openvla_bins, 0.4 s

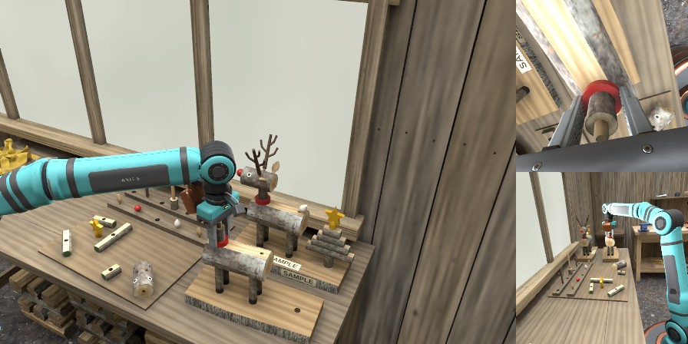R -100 171 1134, -1 86 50, -60 40 -69, 42. Base. Camera 930, 1 -86 -50

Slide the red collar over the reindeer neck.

128 128 128 128 128 128 143 128 128 128
